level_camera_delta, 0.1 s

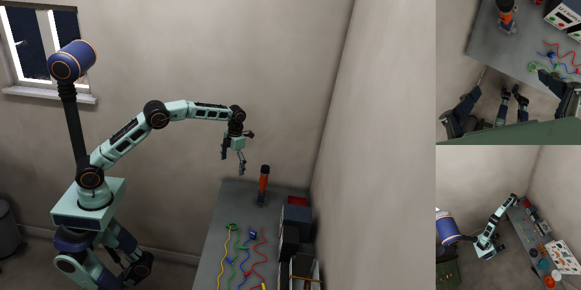R 107 926 1308, 0 100 0, 52 0 -85, 138. Base. Camera 1186, 2 52 85, 100 -4 0

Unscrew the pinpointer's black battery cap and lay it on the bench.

R501501500500500500500 B551524501
